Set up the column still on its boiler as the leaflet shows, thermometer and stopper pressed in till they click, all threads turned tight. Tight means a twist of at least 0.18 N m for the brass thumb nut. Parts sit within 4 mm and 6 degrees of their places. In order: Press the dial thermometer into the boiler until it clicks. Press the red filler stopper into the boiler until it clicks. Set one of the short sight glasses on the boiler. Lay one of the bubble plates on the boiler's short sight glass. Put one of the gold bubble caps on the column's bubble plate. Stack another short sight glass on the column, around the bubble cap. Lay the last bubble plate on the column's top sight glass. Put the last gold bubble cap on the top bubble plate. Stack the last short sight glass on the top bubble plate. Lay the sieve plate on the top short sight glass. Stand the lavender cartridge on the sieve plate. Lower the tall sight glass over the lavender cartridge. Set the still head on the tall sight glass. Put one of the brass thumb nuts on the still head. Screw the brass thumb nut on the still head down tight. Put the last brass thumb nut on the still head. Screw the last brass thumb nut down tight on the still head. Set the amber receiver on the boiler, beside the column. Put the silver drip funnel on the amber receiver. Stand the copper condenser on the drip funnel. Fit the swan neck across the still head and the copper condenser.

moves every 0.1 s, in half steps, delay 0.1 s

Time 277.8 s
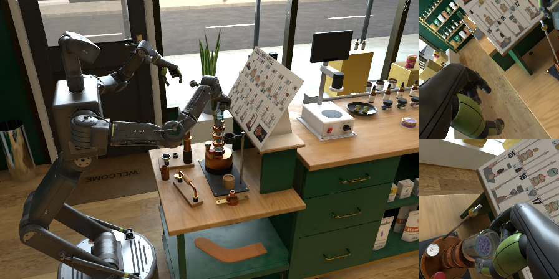C530 R509690639500600501553500585029t515516624i515574625m506545563r490543556l478541551e461672558 L452672697517599502402517489031t515485624i515422625m506457574r490460566l479461559e370680720

R498508497
R498508497
R498508497
R499510496
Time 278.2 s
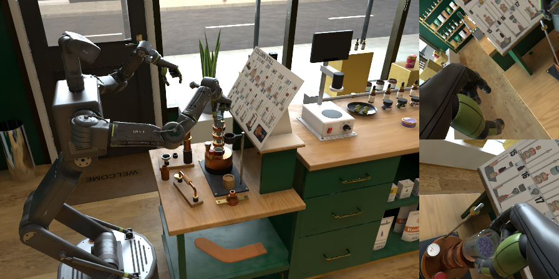C530 R509692639500600501553499585029t515516624i515574625m506545563r490543556l478541551e461673558 L451672696517598502402517489031t515485624i515422625m506457574r490460566l479461559e370680720

R501496497
hold
hold
hold
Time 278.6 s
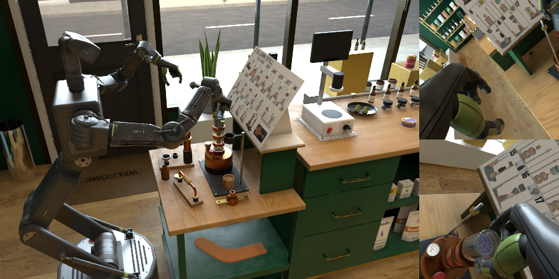C530 R509692639500600501553500585029t515516624i515574625m506545563r490543556l478541551e461672558 L452672697517599502402517489031t515485624i515422625m506457574r490460566l479461559e371680720

hold
hold
R498494497
R498492497
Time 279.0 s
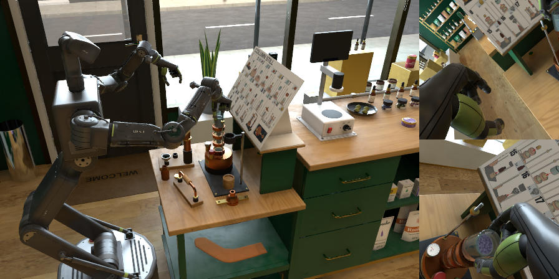C530 R509692639500600501553500585029t515516624i515574625m506545563r490543556l478541551e461672558 L451672697517598502402517489031t515485624i515422625m506457574r490460566l479461559e370680720

R498492497494500502500
R498492497489500502500
R496494498489500502500
R497496495491500504500
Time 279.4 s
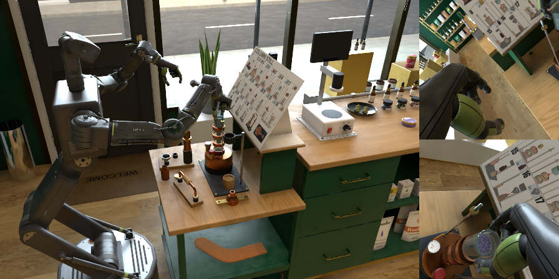C530 R509691638498600495553505585029t515516624i515574625m506545563r490543556l478541551e461669560 L451672697517598502402517489031t515485624i515422625m506457574r490460566l479461559e370680720

R497496495492500503500
R498496497
R500498500
hold
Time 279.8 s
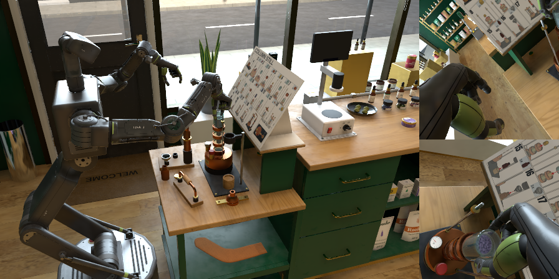C530 R509691638497600491553509585029t515516624i515574625m506545563r490543556l478541551e461668562 L451672697517599502402517489031t515485624i515422625m506457574r490460566l479461559e370680720

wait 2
R497498499
R499498498503500501500
R499500498
hold
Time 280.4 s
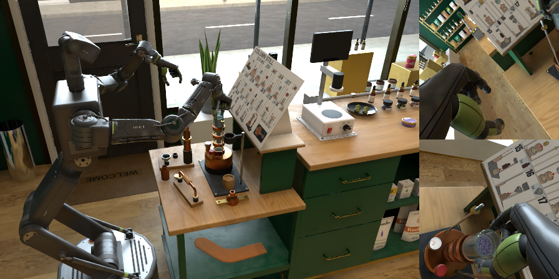C530 R509691639497600492552508585029t515516624i515574625m506545563r490543556l478541551e461668562 L451672697517598502402517489031t515485624i515422625m506457574r490460566l479461559e370680720

R497500499
R496502498
R498504497
R499504496
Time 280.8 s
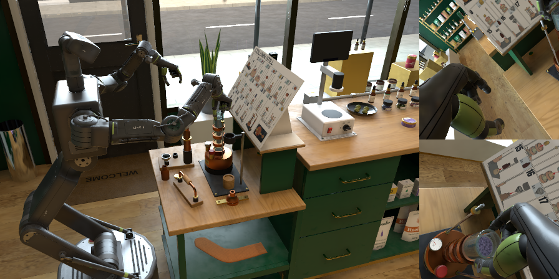C530 R509692639497600492552508585029t515516624i515574625m506545563r490543556l478541551e461669562 L451672697517598502402517489031t515485624i515422625m506457574r490460566l479461559e370680720

R498504497
R498504497
R499504498
R499504498
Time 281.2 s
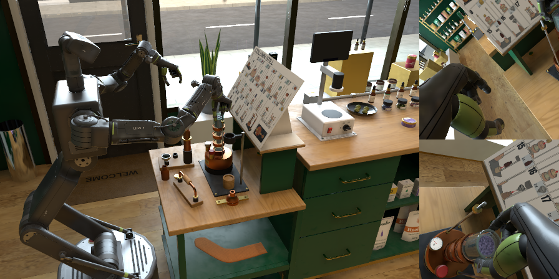C530 R509693639497600492552508585029t515516624i515574625m506545563r490543556l478541551e461669562 L451672697517598502402517489031t515485624i515422625m506457574r490460566l479461559e370680720

R498506497
R498498497
hold
R499498498
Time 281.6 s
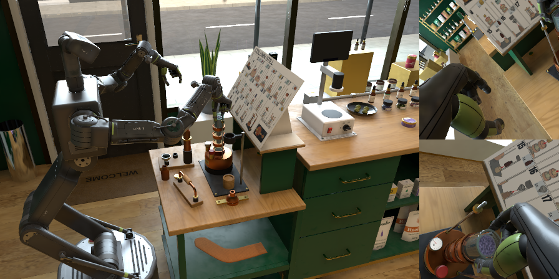C530 R509693639497600492552508585029t515516624i515574625m506545563r490543556l478541551e460669562 L451672697517598502402517489031t515485624i515422625m506457574r490460566l479461559e371680720

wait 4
Rt501516498i502485497
Rt500505499i500495499
Rt500499500i500501500
Rt500497500i500503500
Rt500495500i500505500
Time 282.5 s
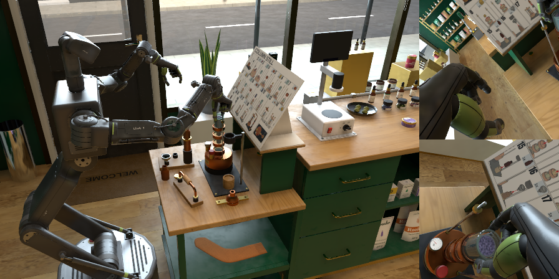C530 R509693639497600492552508585032t515514624i515576625m506545563r490543556l478541551e460669562 L451672697517598502402517489031t515485624i515422625m506457574r490460566l479461559e370680720

Rt500493500i500509500m500499505r500498504l500499502
Rt500495500m500500506r500499503l500498505
Rt500498500i500504500m500500506r500498507l500499504
Rm500500506r500500504
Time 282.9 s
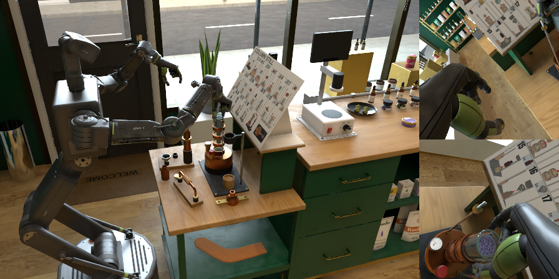C530 R509694639497600492552508585042t515508624i515585625m506545569r490542560l478540555e460669562 L451672697517598502402517489031t515485624i515422625m506457574r490460566l479461559e370680720

Rm500499505r500499503l501500502
R499496496500502500500r500500502
R506484491500504500500r500500502l500500502
R516470487500508500500m500500501r500500502l500500502
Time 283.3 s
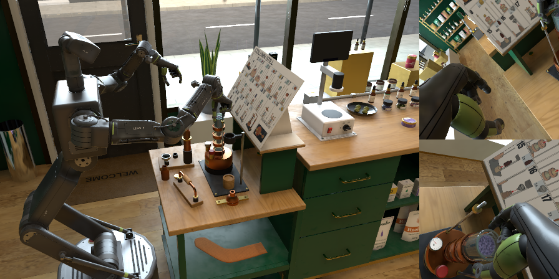C530 R510692638497600492554509584041t515508624i515585625m506544573r490541564l479540557e461668562 L451672697517598502402517489031t515485624i515422625m506457574r490460566l479461559e370680720

R522458483500512500500r500500502
R526450478500514500500
R532446472499516498500r500499501l500500501
R534446464499520498500
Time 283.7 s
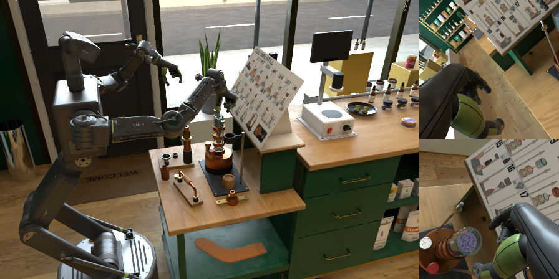C530 R515684635496600492560509579041t515508624i515585625m506544574r490541565l478540559e461663563 L451672697517598502402517489031t515485624i515422625m506457574r490460566l479461559e370680720

R533448445502526499500
R533454426503530498500i500499500l501499500
R528472408502532496500t501506500i501494500m500500499
R517498398502532496500t500505500i500495500m500499500
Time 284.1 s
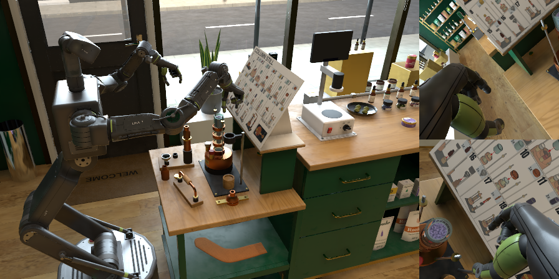C530 R523674620496600495577507563039t515509624i515583625m506544574r490540566l479539559e463658555 L451672697517598502402517489031t515485624i515422625m506457574r490460566l479461559e371680720

R511522395504532495500t500505500i500496500m500500501
R504534400504530495500t500504500i500496500m500500501e502548411
R498548406502528496500e495548415
R497558411502528496500t500503500i500495500e488552422
